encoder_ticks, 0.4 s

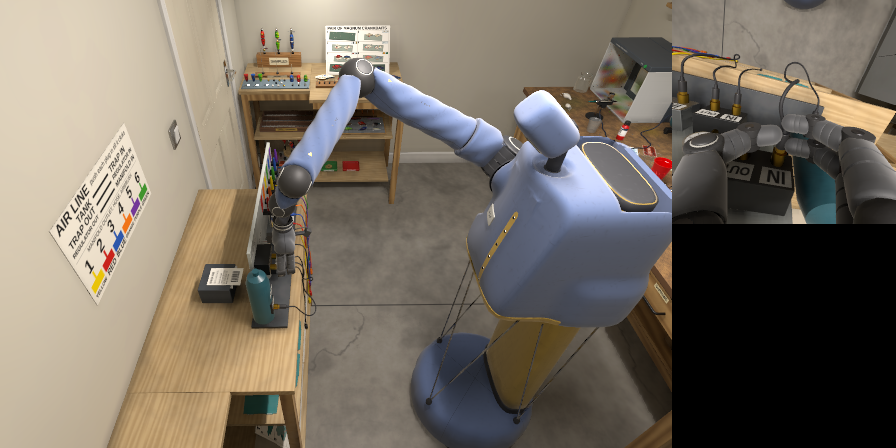R joints 118 13 -117 93 -68 23 68, 810 29 1032, 5 2 -100, -18 98 1, 1, tips 0 -14 159, 15 7 161, -15 12 160. Torso joints 650. Base. Camera 657 935 2076, -1 -73 -69, -100 1 0
3392,2202,721,3102,1279,2314,2820,1,0,-14,159,15,7,161,-15,12,160,650,0,0,2048

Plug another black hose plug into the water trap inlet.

3389,2206,728,3109,1279,2292,2858,0,0,4,147,15,-8,151,-15,-3,151,650,0,0,2047
